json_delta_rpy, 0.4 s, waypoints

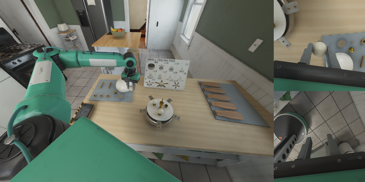R 241 -563 301, 0 0 -100, -2 -100 0, 38. L 518 314 231, 0 0 -100, -19 98 0, 34. Base. Head 30 45. Camera 123 40 678, 61 35 -71, 50 -87 0

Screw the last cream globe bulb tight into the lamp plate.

{"right": {"position": {"x": 0.1, "y": 0.1, "z": 0.2}, "rotation": {"roll": 0.0, "pitch": -0.1, "yaw": 0.0}}, "left": {"position": {"x": 25.0, "y": -109.3, "z": 37.4}, "rotation": {"roll": -0.6, "pitch": 0.4, "yaw": 28.3}, "grip": 0.28}}
